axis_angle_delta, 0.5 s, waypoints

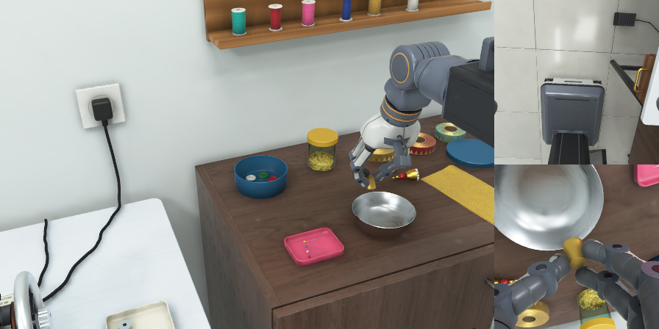R 51 -758 901, 3 -33 -94, 97 -21 10, 5, tips 0 -13 145, 12 12 147, -12 6 146. L 687 -8 1125, 0 0 -100, 0 -100 0, 126, tips 0 75 145, 12 -74 147, -12 -74 147. Camera 510 -85 1404, -27 -81 -51, -94 34 -3

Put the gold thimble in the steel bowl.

right position: -1.4 1.8 -1.5; rotation: 0.65 -0.02 -0.76 1.5; gripper: 0.0; thumb: 0.0 0.4 -0.1; index: 0.0 -0.6 -0.2; middle: 0.0 0.0 0.0
left position: 0.0 0.0 0.0; rotation: -0.81 -0.59 0.00 0.1
